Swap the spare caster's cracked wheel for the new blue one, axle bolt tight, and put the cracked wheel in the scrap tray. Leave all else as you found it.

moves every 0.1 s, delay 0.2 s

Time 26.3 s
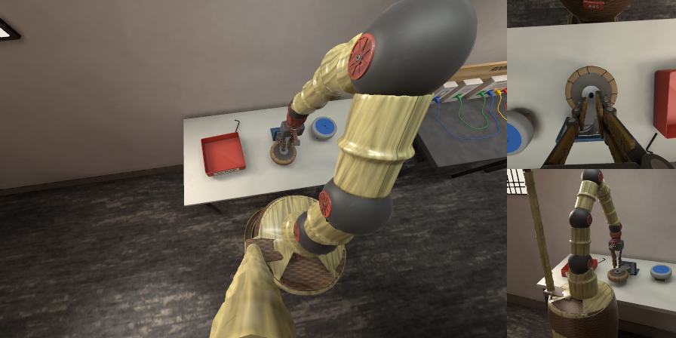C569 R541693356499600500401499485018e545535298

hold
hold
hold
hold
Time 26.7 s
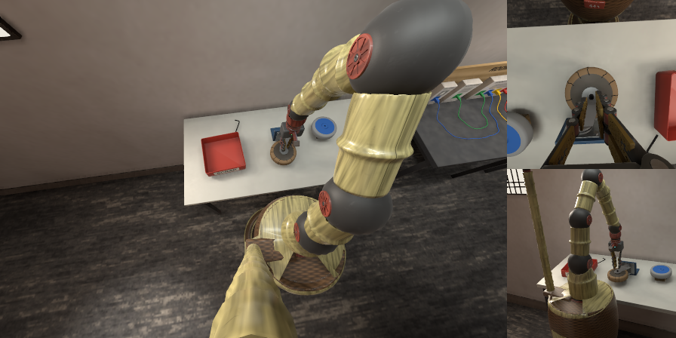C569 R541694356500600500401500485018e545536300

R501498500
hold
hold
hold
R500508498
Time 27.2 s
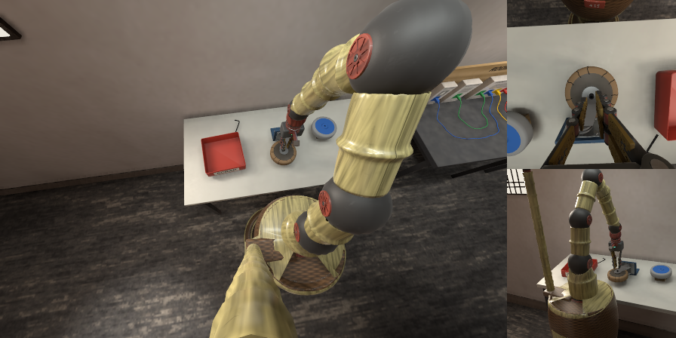C569 R541694356500600500401500485018e545536300

R500516499499500500500
R499518506
R499511514
R502505513
R505500507
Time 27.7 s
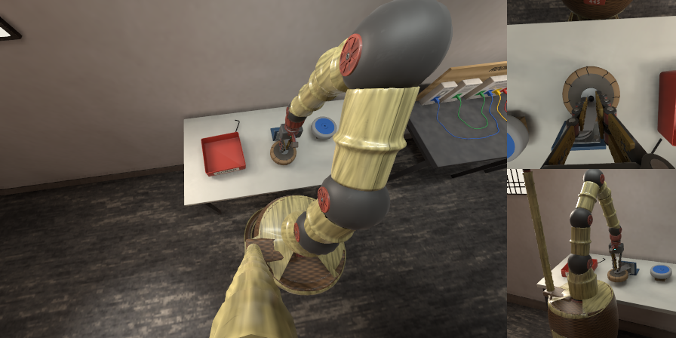C569 R541699358500600499401500485018e544539305

R507498493
R506498480
R507498471e502493492
R506499470
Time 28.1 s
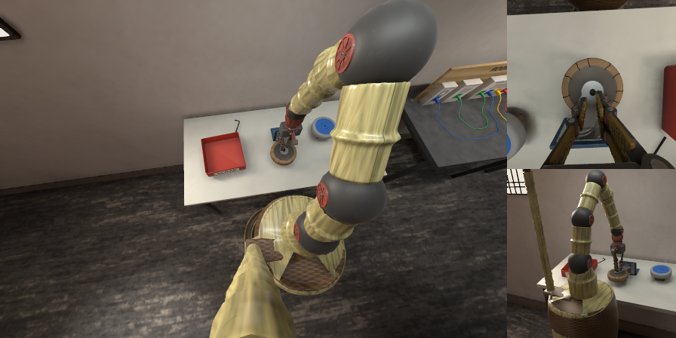C569 R542700360500600499401500485019e545541307

R499498479
R493499491
R490499508
R493499520
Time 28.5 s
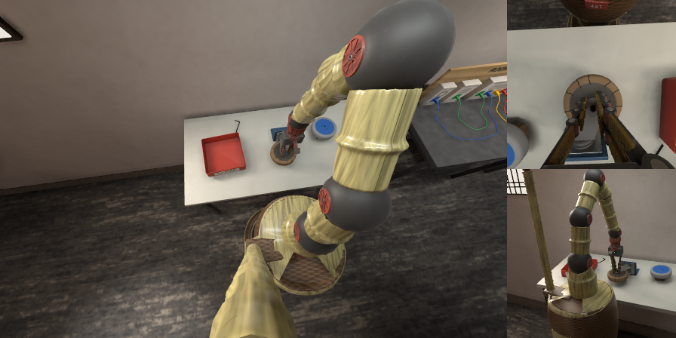C569 R543701351499600500401499485018e545539303

R495499526
R497499532
R501499532504500501500
R507501512
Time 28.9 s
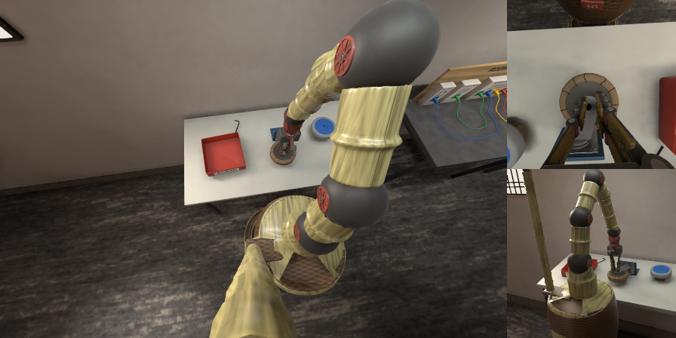C569 R540701355501600496401500485019e543540308

R510498490
R509496475
R507497467
R506498470
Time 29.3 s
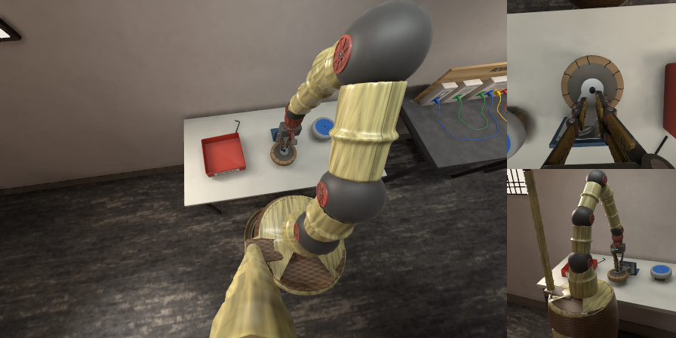C569 R542702360500600499401500486019e545541307

R499499481
R493500491
R490499509
R493499520
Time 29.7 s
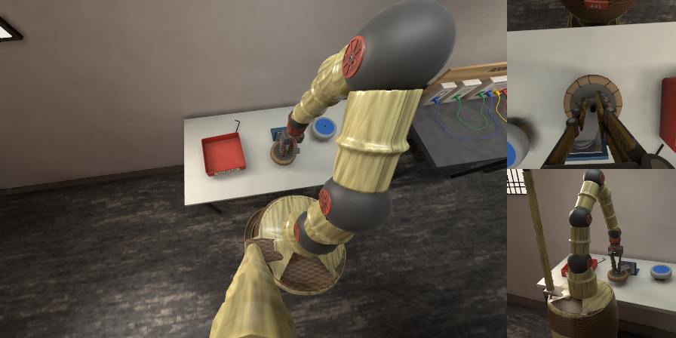C569 R543701351500600500401500486018e545539303

R496499526
R497499532
R501500533
R506502512
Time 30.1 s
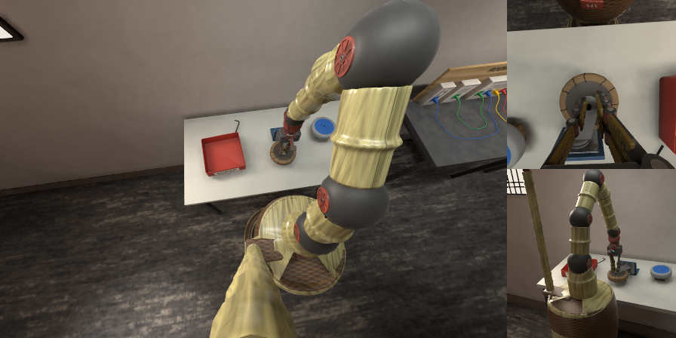C569 R540701355501600497401500486019e543540308

R511498490
R509496475
R508497467
R506498470
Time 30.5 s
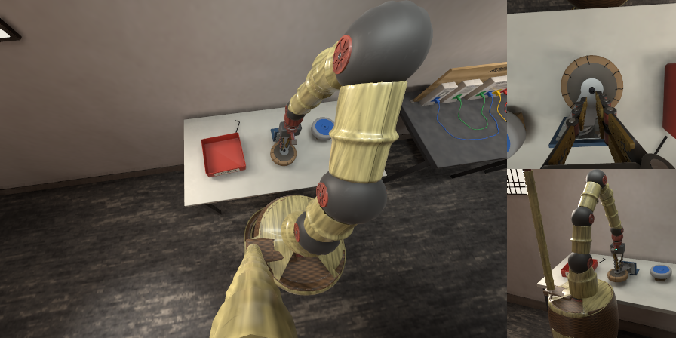C569 R542701360500600499401500486019e545541306

R499499480
R492500491
R491500509
R493499520
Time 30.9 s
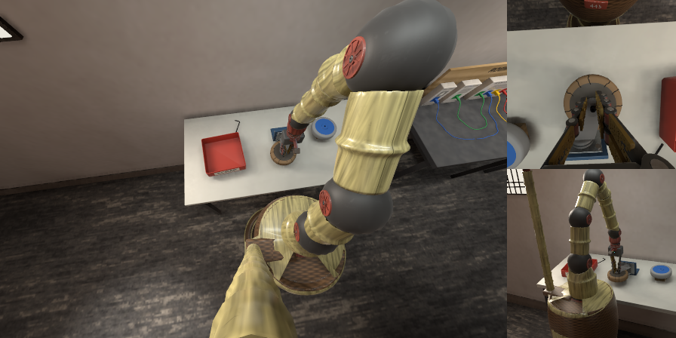C569 R543701351499600501401500486018e545539303

R496499526
R496498532
R500498530
R507500509
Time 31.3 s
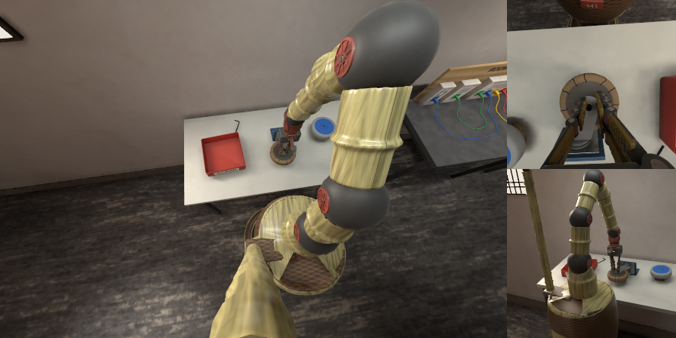C569 R540701355501600498401500486021e543541308

R511498489
R509497476
R507497467
R506498470
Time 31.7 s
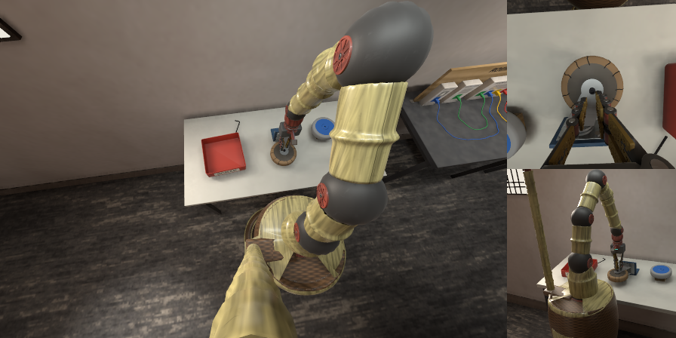C569 R542702360500600500401500486019e545541307

R499499480
R493499493
R491499508
R493499520
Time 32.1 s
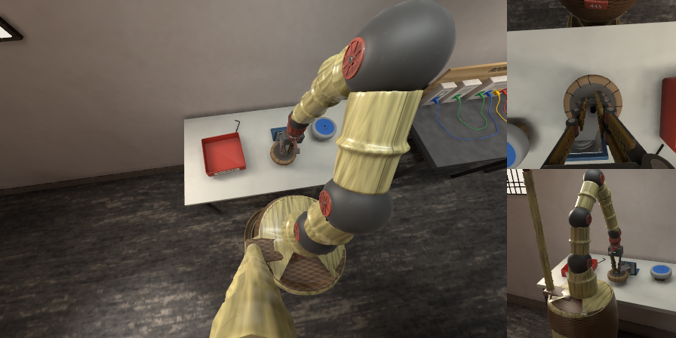C569 R543701351500600501401500486018e545539303

R495499525
R496499532
R498499526
R502499507
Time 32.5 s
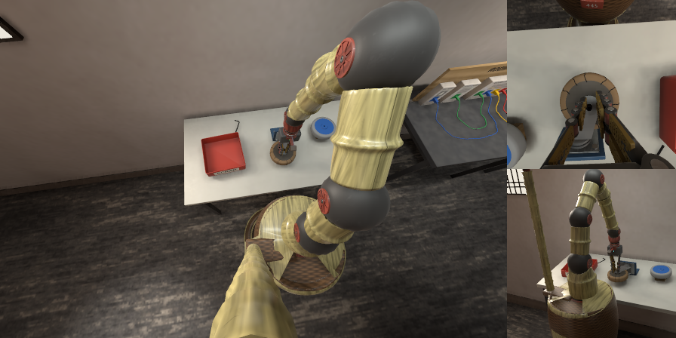C569 R540701356501600498401500486021e543541307

R506497490
R505496482
R504498480
R503499483
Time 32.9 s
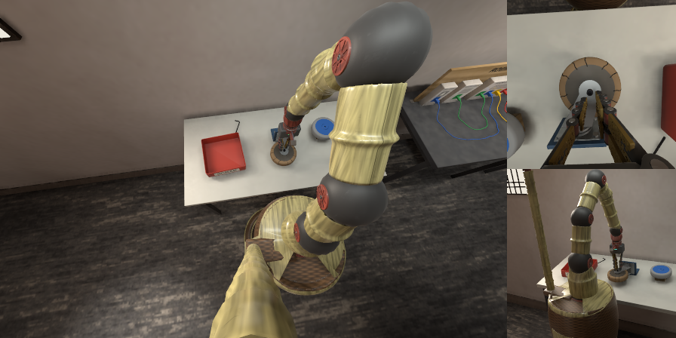C569 R541701359500600499401500485018e544541306

R503500489
R502499495
hold
hold
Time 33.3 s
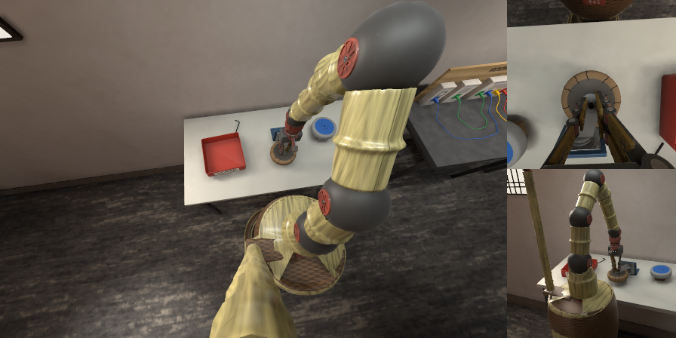C569 R541701354500600500401500485018e544540305

hold
hold
R501498498
hold
hold
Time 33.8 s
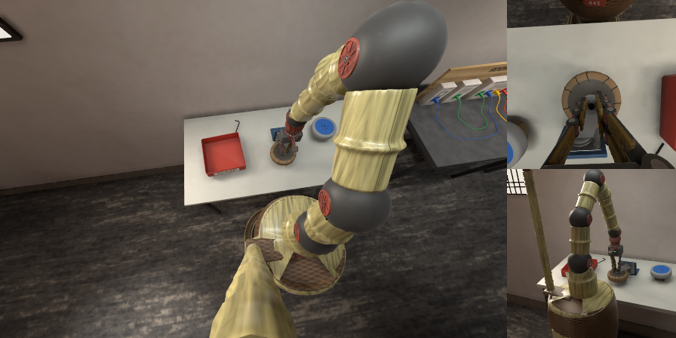C569 R542701354500600500401500485018e544540304

hold
R499499512
R498499524
R500499524
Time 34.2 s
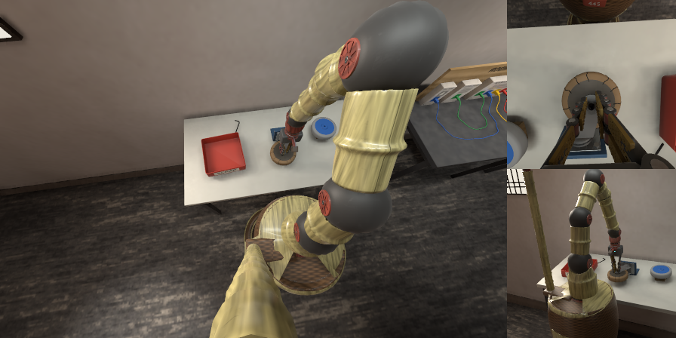C569 R542701354500600500401500485018e544539304

R504499512
R506498493
R507498479
R507498470
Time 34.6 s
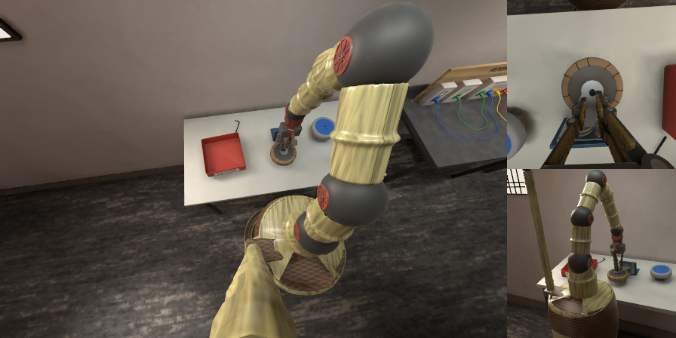C569 R542701361500600499401500485019e544542307

R506499471
R499499479
R493499491
R491499508
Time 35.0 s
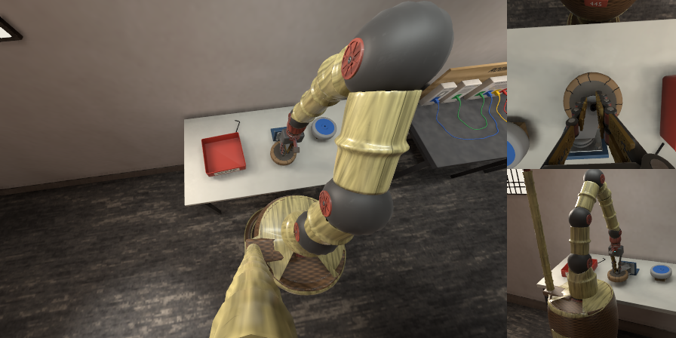C569 R543701352500600501401500486019e546539303

R493499520
R495499526
R497498532
R501498530
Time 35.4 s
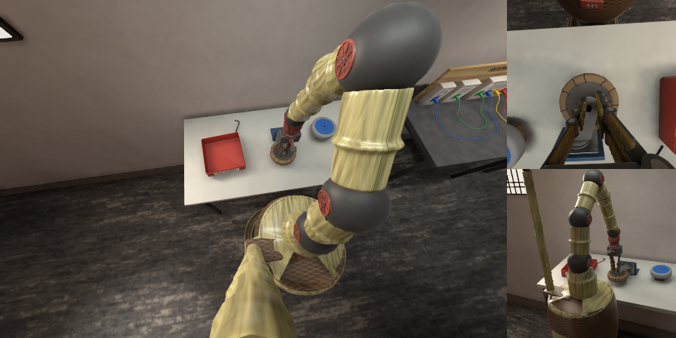C569 R540701354501600498401500486019e543540305

R507500508
R511497488
R509496475
R507497470
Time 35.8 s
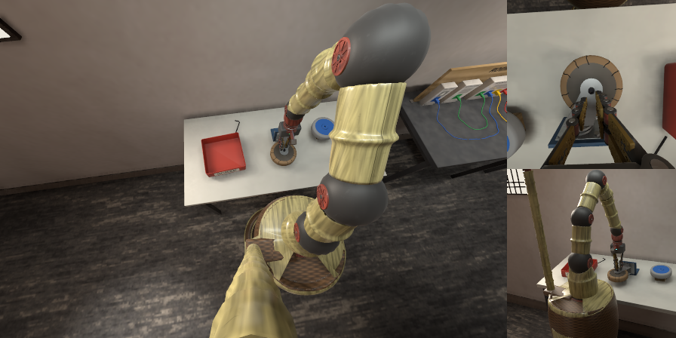C569 R542702361500600499401500486018e544542307

R506499474
R501500483
R497499495
R496499505
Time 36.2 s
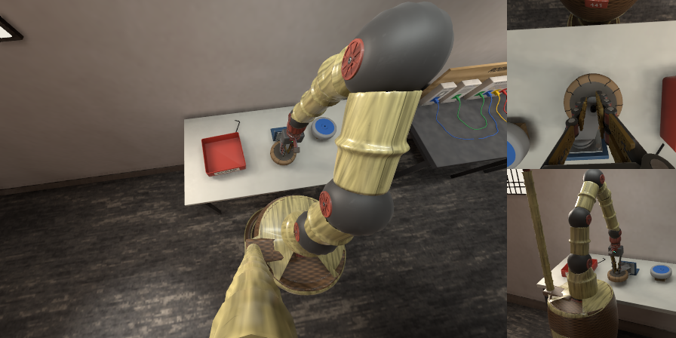C569 R543701352500600500401500485019e546539303

R497499510
R499498511
R499497509
R500497505
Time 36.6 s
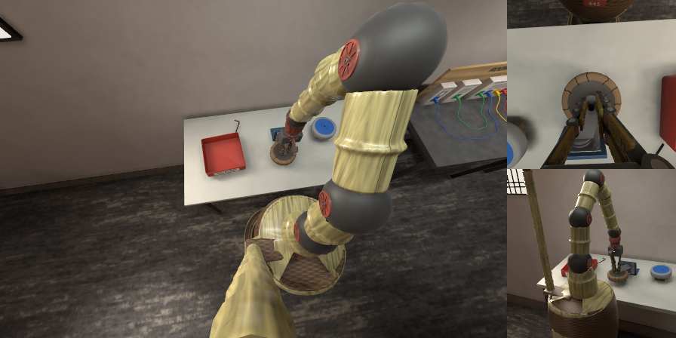C569 R541701354500600500401500485018e544540304

hold
hold
R501498499500499500482
R501498500
hold
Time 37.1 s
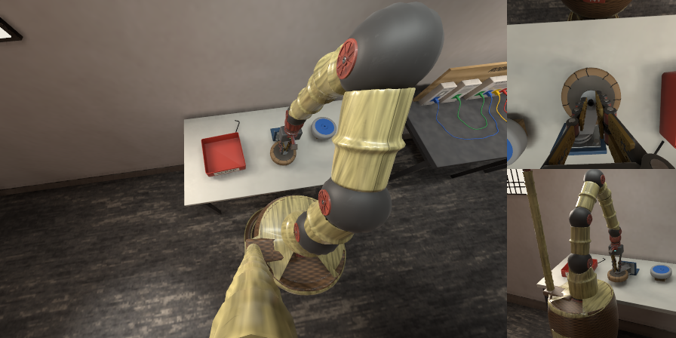C569 R541701356500600500401500485018e544540305

R501498499500499500500
R501498499501493500500
R500498499501485500500
R500498499500475500500
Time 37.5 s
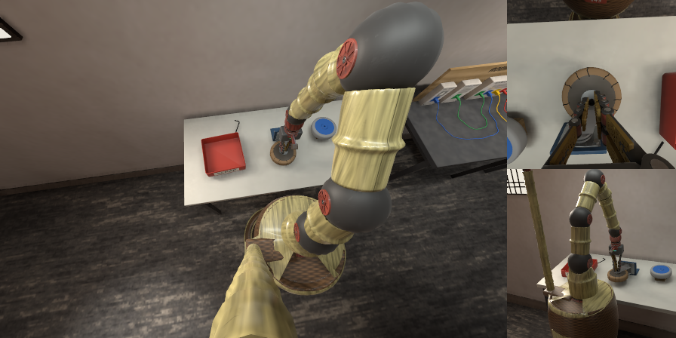C569 R541701356500600500401500483011e544540305

R500497499500467500500
R500497499500463500500
R500496499500463500500
R500497499500469500500
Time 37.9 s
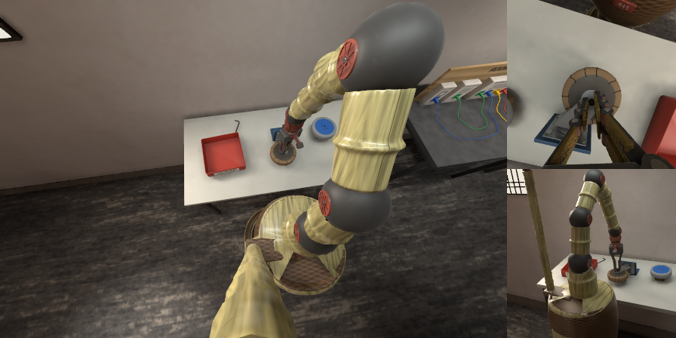C569 R541701356500600500414501449011e544540304

R500497499500477500500
R500498499500488501500
hold
hold
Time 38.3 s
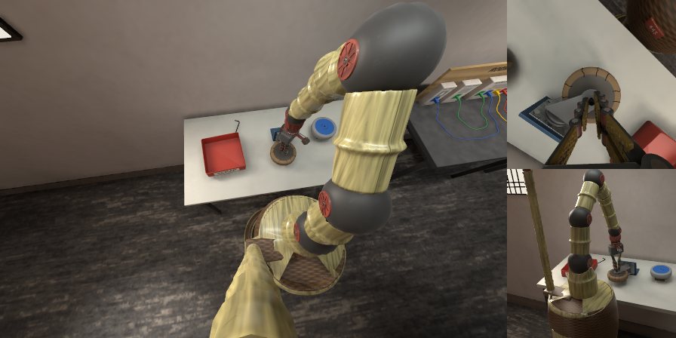C569 R541700356501600500440501420011e544540304

R500498499500500500500
hold
hold
R501490499
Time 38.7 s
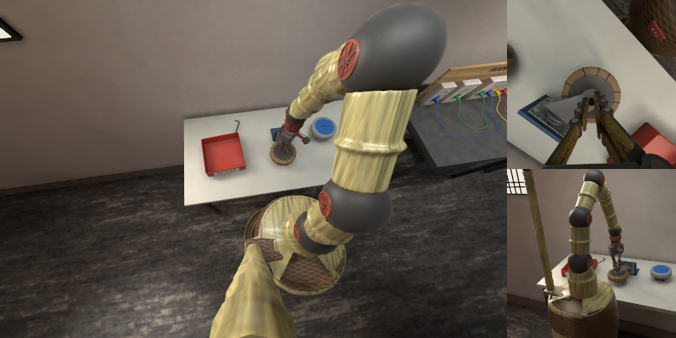C569 R541700356500600500441500419011e544540303

R501481498
R501469498
R501463498
R500460500
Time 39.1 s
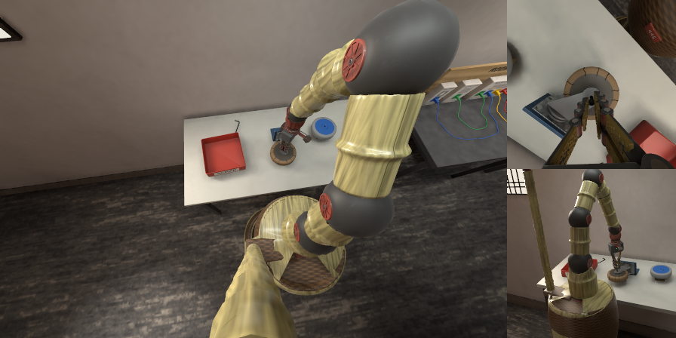C569 R541695356500600500441500419011e544538300

R499460501499501500500
R491461504499506500500
R480463510500512500500
R463476517500522500500
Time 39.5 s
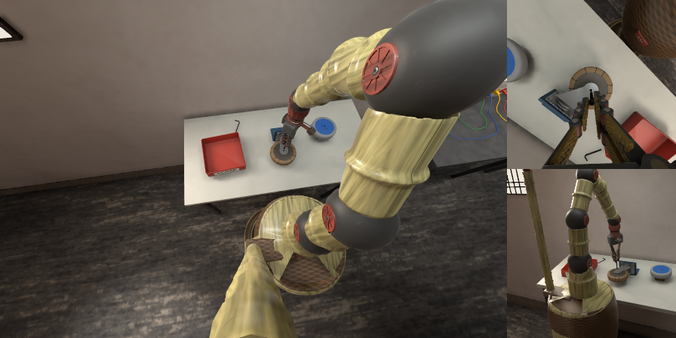C569 R541680356500600500440500420010e545532289

R449490523500530501500
R441501526500536501500
R439503528500538501500
R440503526500539501500
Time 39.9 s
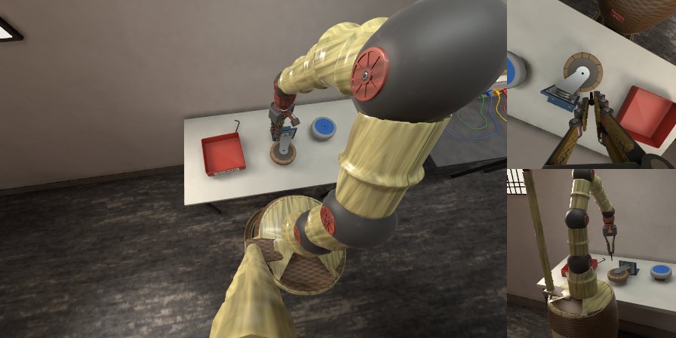C569 R524672364501600500417501444010e540531288

R441502526501540501500
R441503525501540501500
R441504526501540502500
R444509525501539502500
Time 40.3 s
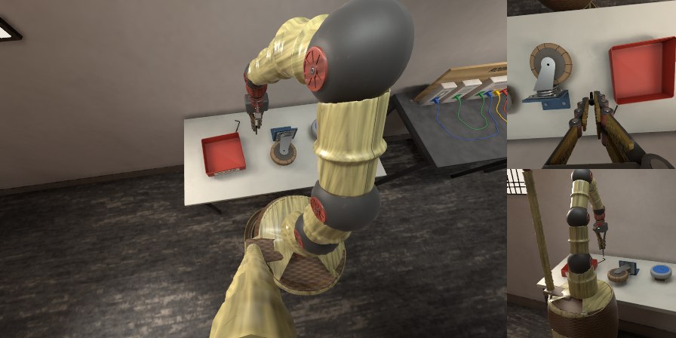C569 R501673374502600499400502495010e530536298

R450515522501536501500
R464526515501526501500
R479532509501516501500
R493529503501508501500
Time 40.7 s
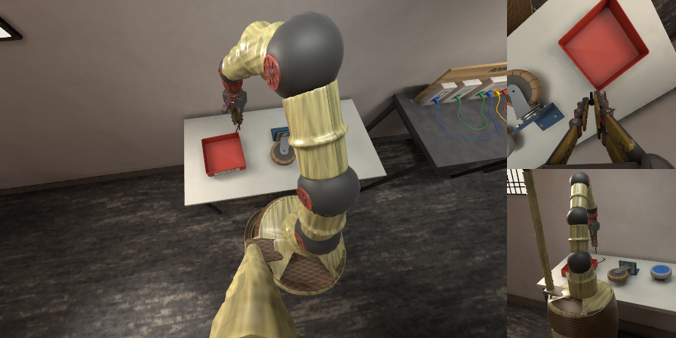C569 R479678384501600499410501544010e519544308

R499519501
R501509500
hold
R501499499
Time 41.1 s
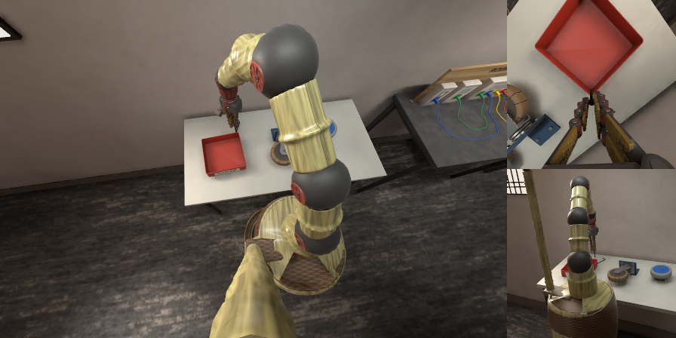C569 R475688386501600500415501553010e514551314

hold
hold
R501505499
R501511499499500501500
R502519500497500502500
